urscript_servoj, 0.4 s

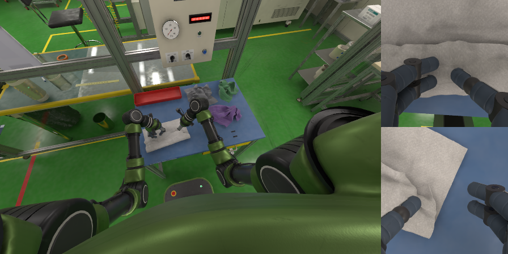R joints -11 4 109 38 -107 70, 509 -74 898, 36 8 -93, 57 -81 16, 52, tips 0 -35 146, 12 34 147, -12 34 147. L joints -6 5 105 41 -102 108, 481 107 876, -2 0 -100, 0 -100 0, 14, tips 0 16 145, 12 -15 147, -12 -15 146. Torso joints 648. Base. Camera 96 -15 1634, 45 -11 -88, -23 -97 0
servoj([-0.1847, 0.0666, 1.9068, 0.6592, -1.8746, 1.2214]) # right
rq_move(150) # right
set_thumb([0.000, -0.035, 0.146]) # right
set_index([0.012, 0.034, 0.147]) # right
set_middle([-0.012, 0.034, 0.147]) # right
servoj([-0.1051, 0.0869, 1.8296, 0.7173, -1.7811, 1.8850]) # left
rq_move(228) # left
set_thumb([0.000, 0.016, 0.145]) # left
set_index([0.012, -0.015, 0.147]) # left
set_middle([-0.012, -0.015, 0.146]) # left
set_torso([0.648])
set_base([0.000, 0.000, 0.0000])

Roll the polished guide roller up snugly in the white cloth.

servoj([-0.1364, -0.0143, 1.9935, 0.5809, -1.9438, 0.8482]) # right
servoj([-0.1491, 0.0319, 1.8787, 0.7081, -1.7342, 1.9005]) # left
rq_move(227) # left
set_index([0.012, -0.015, 0.146]) # left
set_middle([-0.012, -0.016, 0.147]) # left
set_base([0.000, 0.000, 0.0001])
